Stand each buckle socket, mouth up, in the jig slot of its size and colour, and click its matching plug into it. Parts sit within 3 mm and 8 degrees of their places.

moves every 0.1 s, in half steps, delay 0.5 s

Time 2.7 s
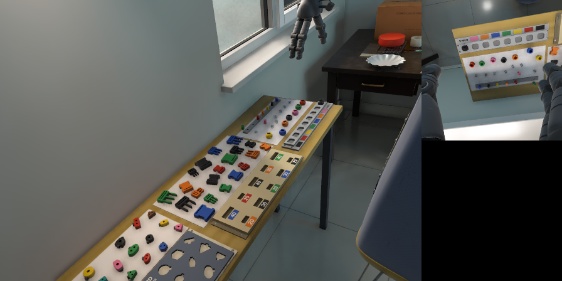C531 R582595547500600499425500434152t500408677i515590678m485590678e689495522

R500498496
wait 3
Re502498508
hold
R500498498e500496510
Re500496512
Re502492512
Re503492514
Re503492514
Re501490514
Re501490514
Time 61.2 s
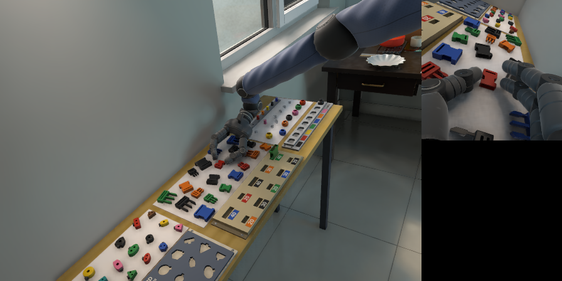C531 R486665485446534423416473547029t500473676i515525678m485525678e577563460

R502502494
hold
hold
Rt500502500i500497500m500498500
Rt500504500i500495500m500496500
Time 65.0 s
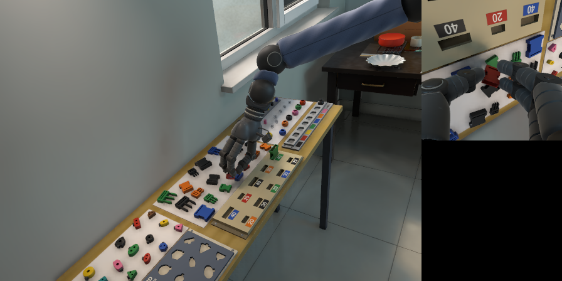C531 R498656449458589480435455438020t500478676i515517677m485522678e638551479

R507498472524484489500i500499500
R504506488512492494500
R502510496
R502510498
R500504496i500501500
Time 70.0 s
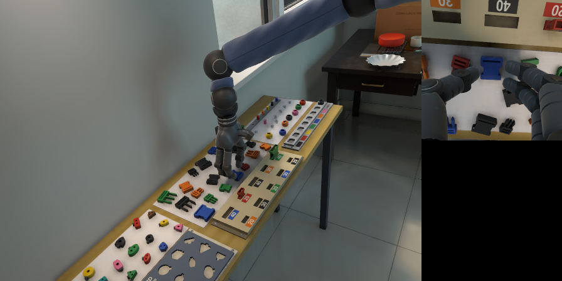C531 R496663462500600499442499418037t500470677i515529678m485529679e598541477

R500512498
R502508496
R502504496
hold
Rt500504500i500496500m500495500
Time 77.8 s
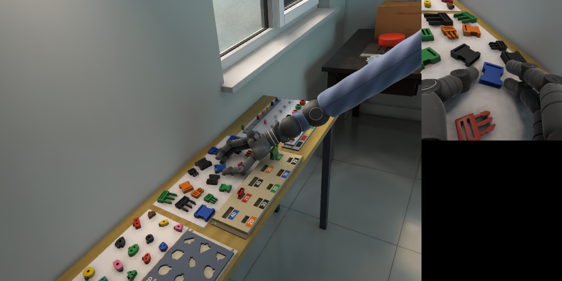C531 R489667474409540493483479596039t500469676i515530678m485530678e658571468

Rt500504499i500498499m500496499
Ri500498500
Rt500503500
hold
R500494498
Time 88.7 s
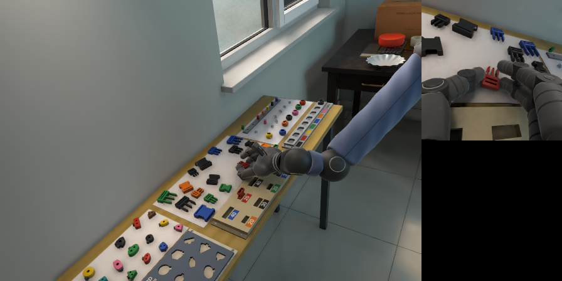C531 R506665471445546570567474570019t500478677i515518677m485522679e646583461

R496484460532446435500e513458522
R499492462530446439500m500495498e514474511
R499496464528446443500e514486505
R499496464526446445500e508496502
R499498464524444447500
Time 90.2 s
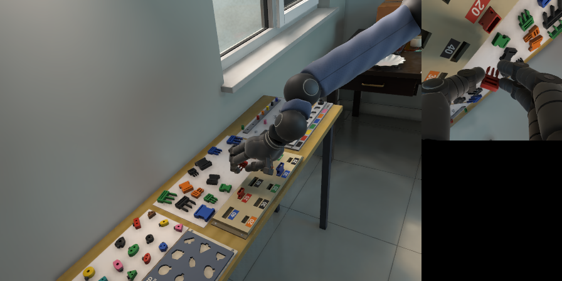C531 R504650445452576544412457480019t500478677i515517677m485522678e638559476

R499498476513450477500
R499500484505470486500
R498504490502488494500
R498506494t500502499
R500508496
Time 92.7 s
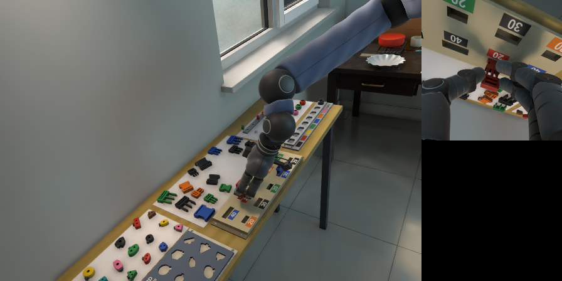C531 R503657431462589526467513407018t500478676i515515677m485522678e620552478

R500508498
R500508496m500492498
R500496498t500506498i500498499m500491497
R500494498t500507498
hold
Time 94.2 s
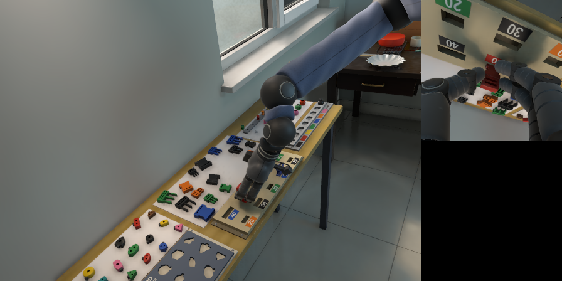C531 R504661431462589526467513407017t500478676i515514676m485522678e620554477

R502500498t500502499i500501500m500497499
R502498496t500499500i500503501m500501500
R500496496t500497500i500504501m500502500
R500494498t500496500i500505500m500503500
R500486498500500498500t500496500i500505500m500503500
R498474498500496498500t500498500i500506500m500502500
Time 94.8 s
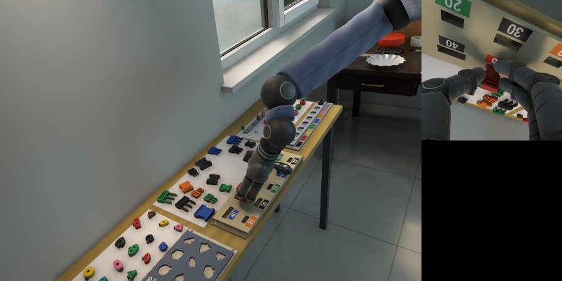C531 R503661431462589526467513407015t500479676i515512676m485522678e620554477

R486460505504484492500i500506501m500499500
R474448511509468484500t500496500i500509501m500503500
R455442520513446475500
R439446526517428467500i500505501e424442507
R433458533517418465500e418444501
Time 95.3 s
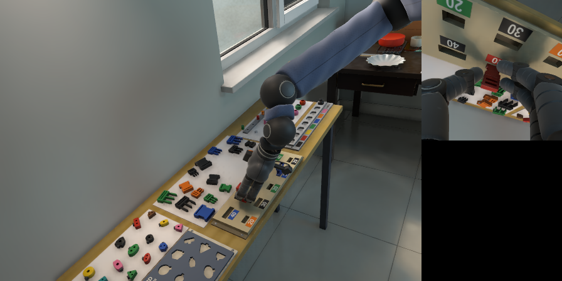C531 R504660431462589526467513407024t500474676i515518676m485525678e620554477

R431472531515416465500e418454495
R435488530513416469500i500501500e422464489
R437498528511418472500
R439512528509420474500
R439522526505422478500
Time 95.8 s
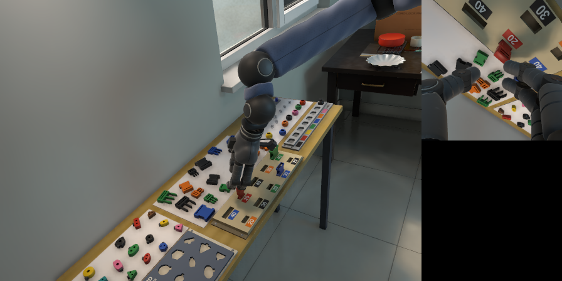C531 R495648436468593521508525403035t500470676i515528678m485528678e608544479

R441530524503422480500e419476473
R441534524501422482500e403450468
R441534526499420482500e400454460
R443536526497420484500e402478450
R443540524495422486500e402490440
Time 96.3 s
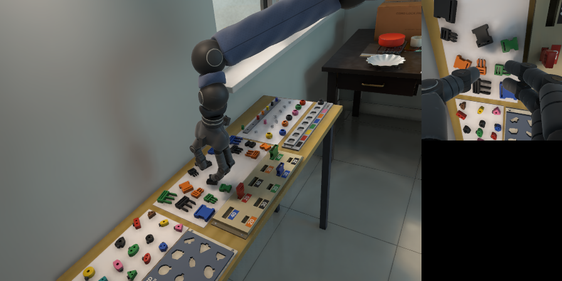C531 R477647444483598512579521443036t500470676i515529678m485529678e587534476

R453530520496438490500e416498443
R468518513498458494500
R488510504498478498500
R498502500500492500500
hold
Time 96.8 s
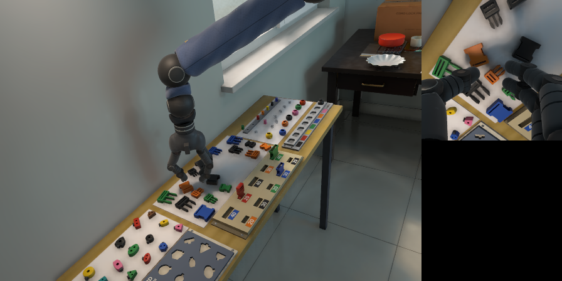C531 R461658451495600503599504513036t500470676i515529678m485529678e562525465

hold
hold
hold
hold
R502498498
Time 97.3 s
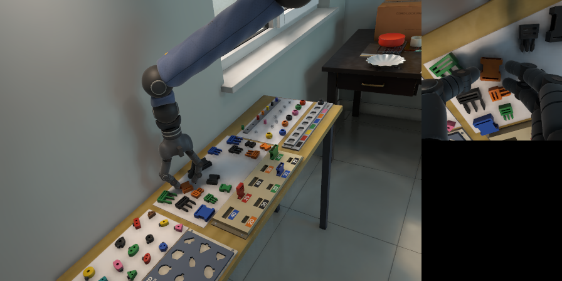C531 R453663455501600499589500547036t500470676i515529678m485529678e549524457

hold
R502498498
hold
hold
R500506496502500500500
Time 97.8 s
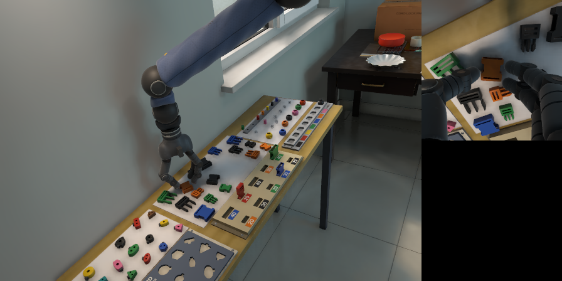C531 R453663455501600500589500546036t500470676i515529678m485529678e549524456

R502516496
R502518498
R502512500
R500506498
R502502498
R502500498
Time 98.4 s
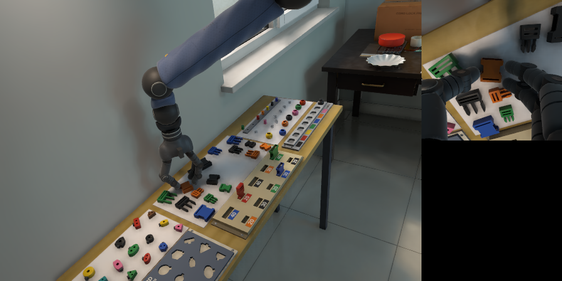C531 R453665455501600500589499546036t500470676i515529678m485529678e549525456

Rt500503500i500496500m500496500
Rt500504500m500495500
Rt500504500i500495500
Rt500499500i500495500m500499500
Rt500501500i500500501
Rt500503499i500499499m500497499
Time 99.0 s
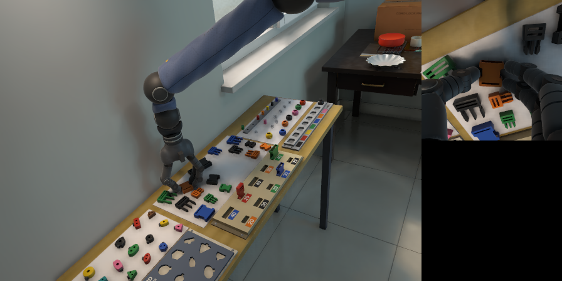C531 R453668455500600500589499546036t500470676i515529678m485529678e548527455

Rt500505499i500499499
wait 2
Ri500498499
R504496498
R504490498
R504482500502504500500
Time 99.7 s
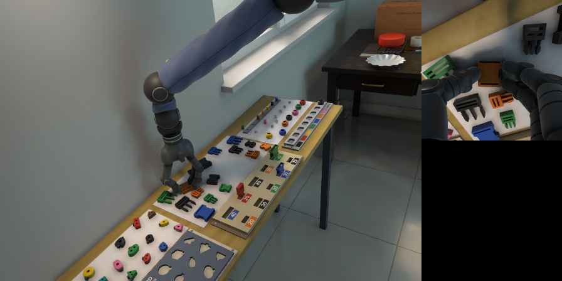C531 R453668455500600500589500547030t500472676i515525678m485526678e548527455

R516472505502516500500
R533468513500530500500
R557478526500552500500
R577490537500572500500
R590496543500582500500
R592496545500586500500
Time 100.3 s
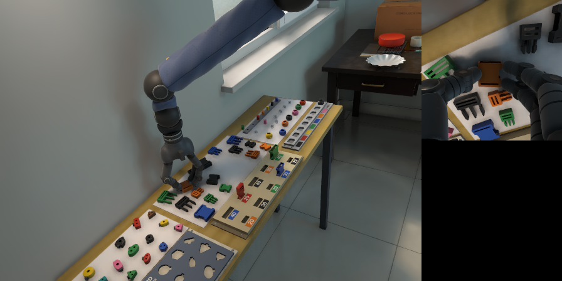C531 R454666456500600501590499544030t500473676i515525677m485526678e549526456

R588500541498582500500
R575502535498572500500
R555512524500552500500
R533518513500532500500e520514505
R514518505500514498500e500512496
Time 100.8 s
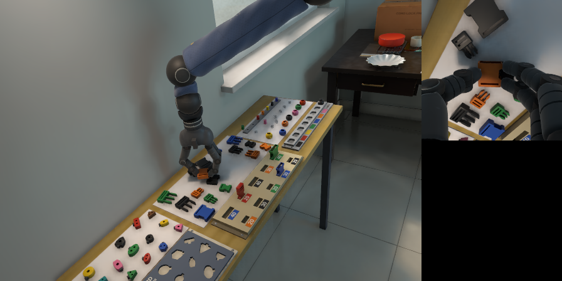C531 R472662465500600501599500486030t500473676i515525677m485526678e567527468

R502512502e490512492
R500508498
R502500496
hold
hold
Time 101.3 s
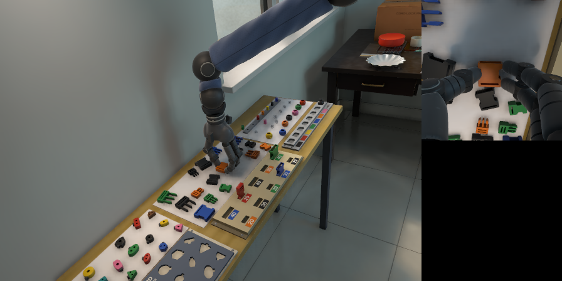C531 R487665472500600500580500440030t500473676i515525677m485526678e585532476

hold
hold
hold
R500496498
hold
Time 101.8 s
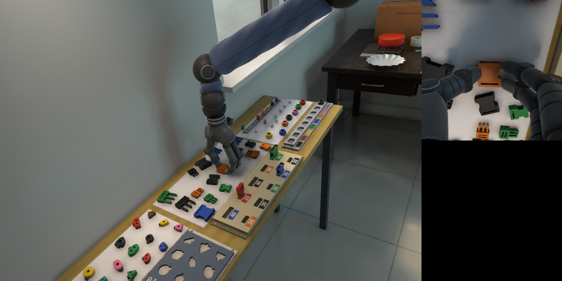C531 R488667473501600500579499439030t500473676i515525677m485526678e585533475

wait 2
Rt500502500i500499500m500498500
R500494496t500501500i500499500m500499500
Rt500499500i500502500m500502500
R500492498500502500500t500497500i500503500m500503500
R502484500496512502500t500496500i500504500m500504500
R502474500492526506500
R504460500482548509500i500503500m500502500
R506450502472568511500i500501500
R506448504466582509500
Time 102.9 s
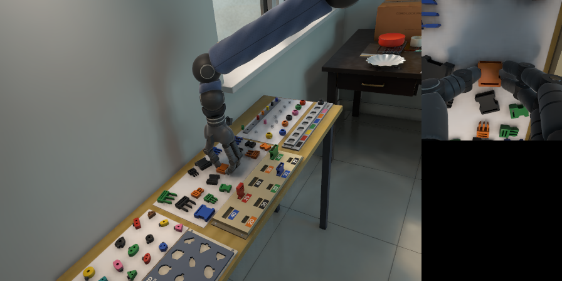C531 R487667473501600500579499439032t500471677i515526678m485527678e585533475

R506450506460586506500
R504464506454586502500e560530506
R504480506452586498500e552534502
R504492504448584492500
R504500504446580488500
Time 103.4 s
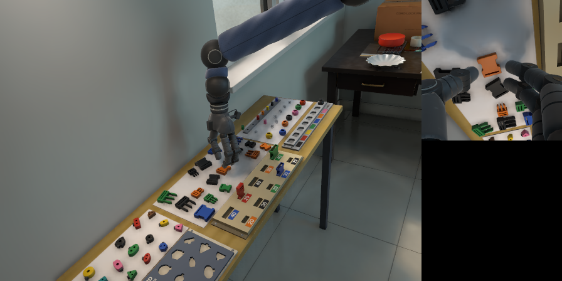C531 R488658473491599486548492412040t500468677i515530678m485530678e595534479

R504508504441576484500
R506512504439574480500
R506522504437570474500
R506530504435566470500
R504534502431560469500
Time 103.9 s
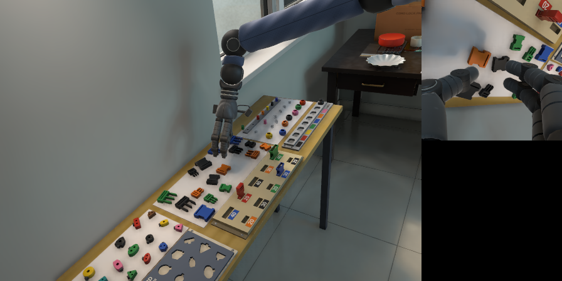C531 R488652474473587460471453417040t500468677i515530678m485531678e611541480

R504534502429556467500
R504532500431548463500e419524469
R504528498437540464500e411502477
R502516502455528474500e419494481
R502510498471516483500e437496482
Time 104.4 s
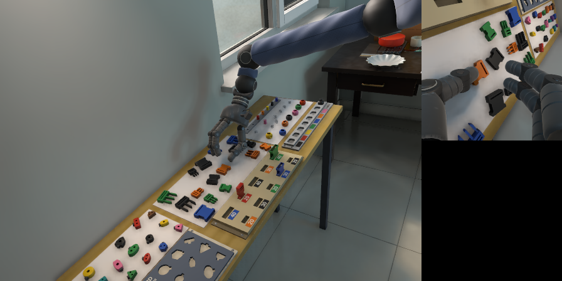C531 R489657476457566438422438489040t500468677i515530678m485531678e615557475

R502502494486508493500
hold
R504496494
hold
R502498492
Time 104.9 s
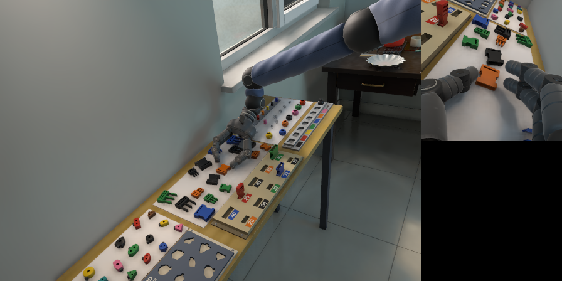C531 R489665477447542426415474546040t500468677i515530678m485531678e600564468

R502504488
R503512486
R504512488502502500500
R504504492
R504500494
hold
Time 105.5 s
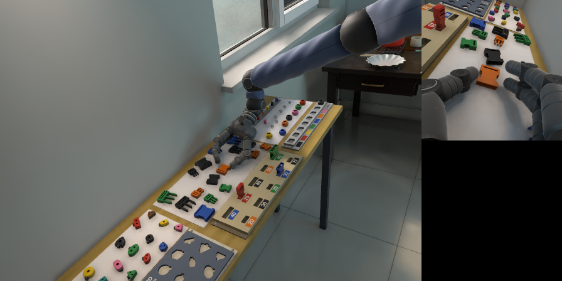C531 R489665477447540426416478549040t500468677i515530678m485531678e597564467

Rt500505500i500496500m500495500
hold
Rt500505500i500496500m500495500
Rt500499500i500496500m500499499
Rt500499500i500496501
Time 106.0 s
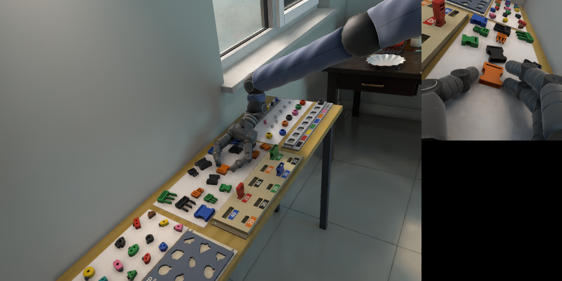C531 R490668476446541426416478549039t500469676i515530678m485531678e598566467

Rt500502499i500501500m500497499
Rt500505499i500500499m500496499
Ri500500499
hold
Rm500495499
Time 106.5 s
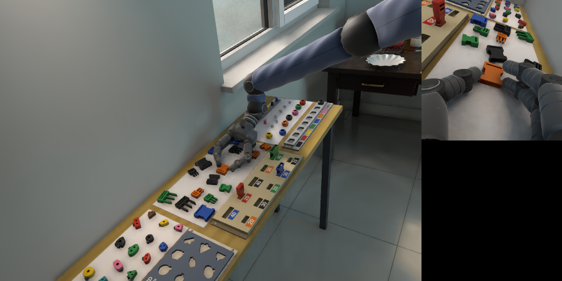C531 R490668476446541426416478549032t500472677i515525678m485528679e597566467

R502496494t500503499
hold
Rt500502499m500496499
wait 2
R502486494t500502500
R504476492502498500500
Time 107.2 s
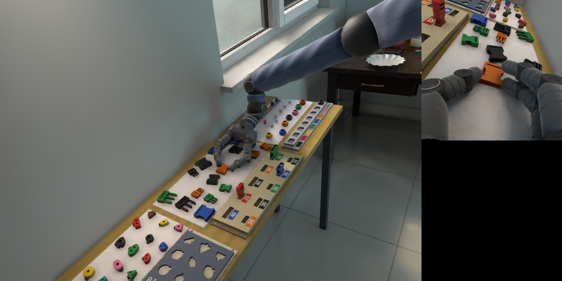C531 R490668476446541426416478549030t500473676i515524677m485528678e598566467

R512462490512496504500
R520452487526494509500
R531450485541488514500e623502517
R535454483553484518500e618506510
R537466483561478520500e610496506
R541480482565474518500
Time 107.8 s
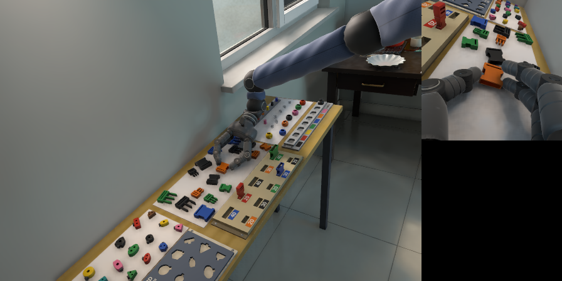C531 R490665476447542427415476548031t500473676i515524677m485528678e600566468

R541488480567472515500t500503499
R543492478569468513500m500495499
R543492478566466509500
R543494478566464505500
R543494476564462504500
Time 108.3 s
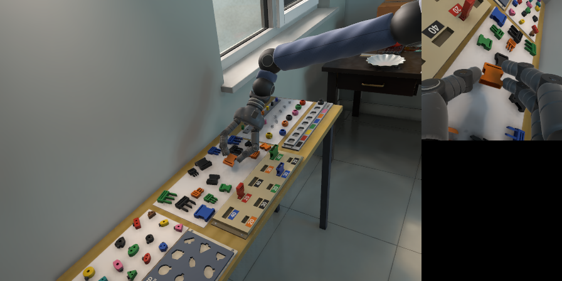C531 R498656473448564443416448517031t500473677i515524677m485528678e633566473

R541494476564460500500
R541496478564460494500
R541496476562458490500
R541496478560460486500
R537496481555462484500
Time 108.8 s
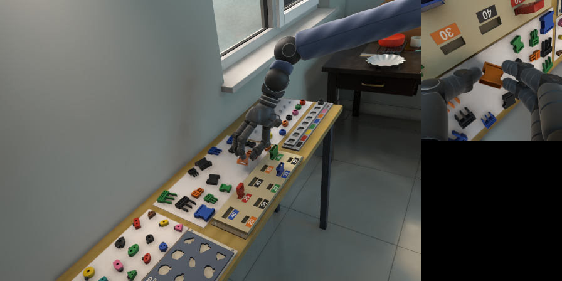C531 R510655469454585476427448456031t500473676i515524677m485528678e653555476

R529498483543470484500
R520498487530480487500
R510502492516490493500
R504506496i500501500m500496499
R502508498
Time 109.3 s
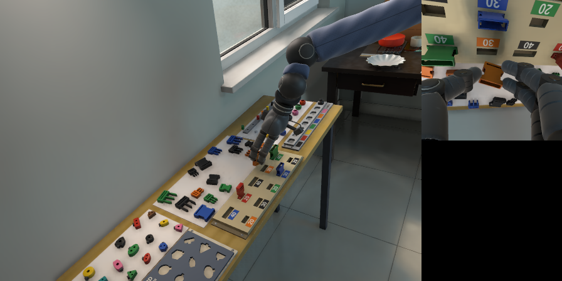C531 R522654464462592512451491413031t500473676i515524677m485528678e659550478

R500508498
hold
hold
hold
hold
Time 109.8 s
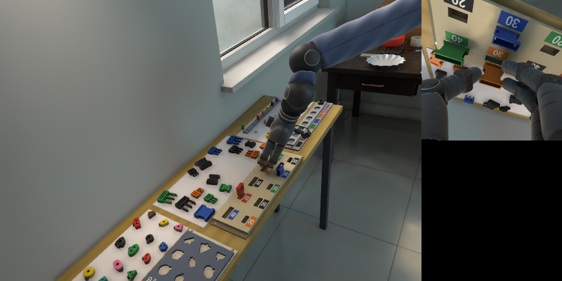C531 R526656463466591525463511408031t500473676i515524677m485528678e657551477

hold
R502498498
hold
R502496498
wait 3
R500500498
R500506496
R500508496
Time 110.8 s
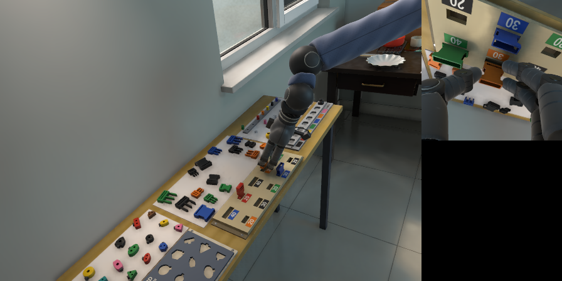C531 R526657463466591525463511408031t500473676i515525677m485528678e657551477

R500506496
R500504498
R500504498e498498500
R500506496e496498500
R500506496
R502508498
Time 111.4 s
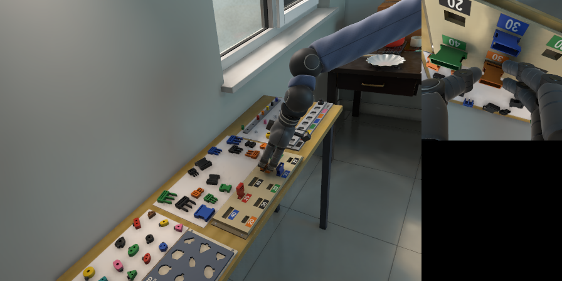C531 R526659463466591525463511408031t500473676i515525677m485528678e657552477

R502504498
hold
hold
hold
Rt500501500m500499500
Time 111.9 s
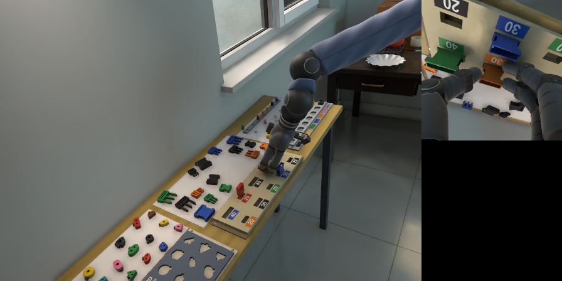C531 R526661463466591525463511408031t500473676i515525677m485528678e656552477

R500494498t500499500m500501500
R500492498t500498500i500502500m500502500
R500484498t500497500i500503500m500502500
R498476498i500503500m500502500
R484466505498494500500t500498500i500503500m500501500
R466460513492484502500t500496500i500505501m500503500
R441466524486474505500t500494500i500507501m500505500
R421476533482466509500
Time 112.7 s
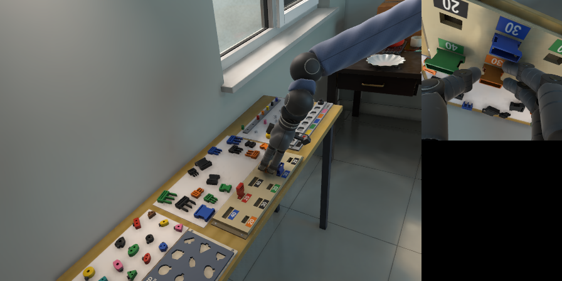C531 R526661463466591525463511408033t500472677i515525677m485529678e656552477

R409488537480462513500t500497500
R405494540481460517500
R405506540483458519500e442516500
R403512540485460523500i500501500e430522497
R403518540485462527500e414528493
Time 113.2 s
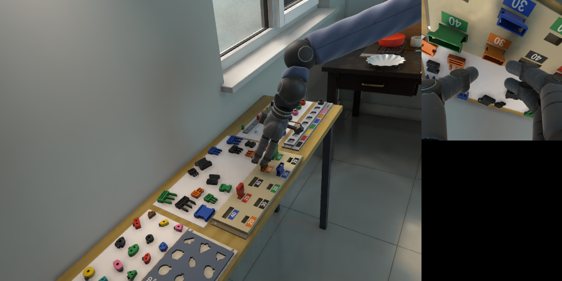C531 R518654466463591516473506404044t500466677i515532678m485533678e654549478

R405524540485462527500
R411528537489466526500
R419526531491472526500
R443520520493480520500
R466508513497490514500
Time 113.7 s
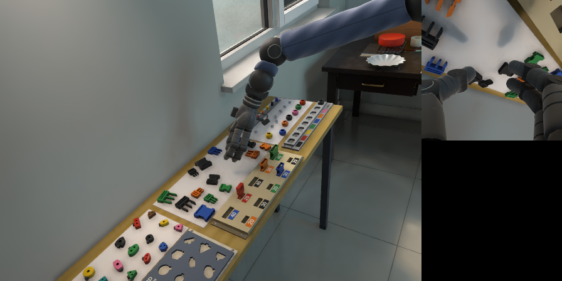C531 R492654476450585484511487401049t500463677i515535678m485536678e640553478

R488502504
R498498498502500502500
hold
R500498498
R500500498
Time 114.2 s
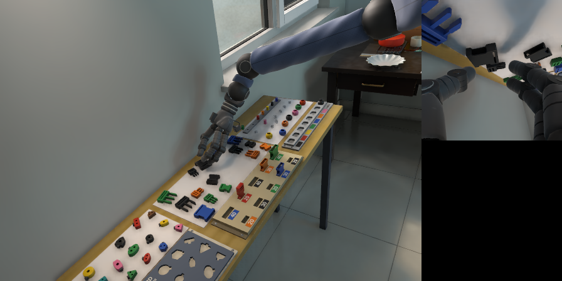C531 R470661485441569458543482411050t500463677i515535678m485536678e613559474

R500510496
R500518496
R500518496
R500512496
R502508496
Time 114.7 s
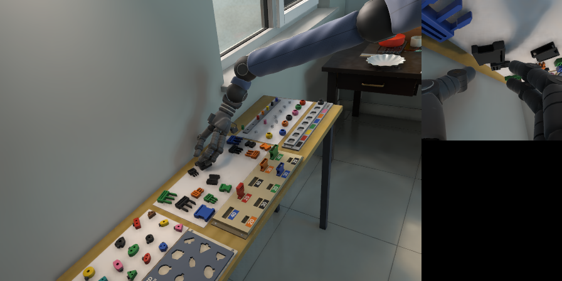C531 R468662486440567457545483412050t500463677i515535678m485536678e610559473

R502504498
hold
hold
Rt500504500i500495500m500495500
Rt500505500m500494500
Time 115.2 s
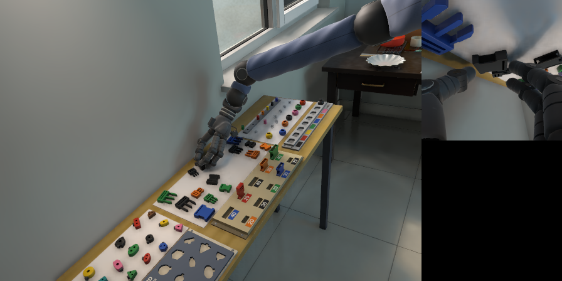C531 R467666485440567457545483412050t500463677i515535678m485536678e608561472

Rt500505500i500494500m500494500
Rt500505500i500494500m500495500
Rt500501499i500498499m500499499
Rt500503499i500496499m500498499
hold
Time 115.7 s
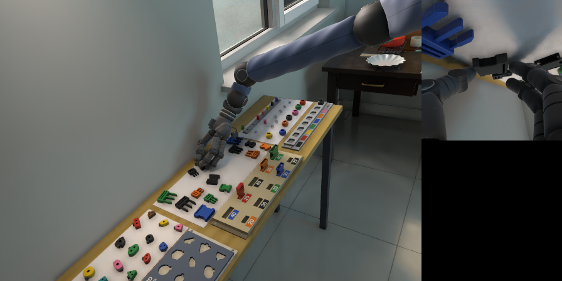C531 R467667486440567457545483412047t500465677i515535678m485533678e608562472

Ri500495499m500498500
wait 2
R502488496i500494499
R502476496502502498500t500503500
R506462492502508496500
R513456485502516492500t500503499i500495499
R525458481504530488500
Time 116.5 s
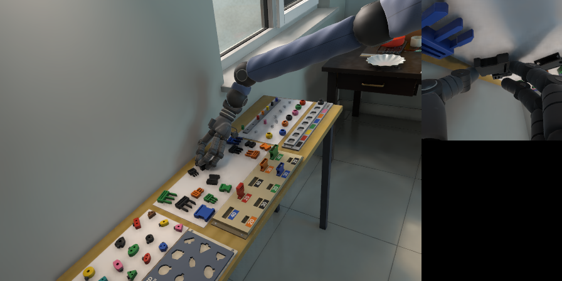C531 R467667486440567456545483412039t500469676i515535678m485527678e607562472

R531462475503540486500
R535476473503548486500
R535490471506550490500
R535498471506552494500
R535502471504552496500
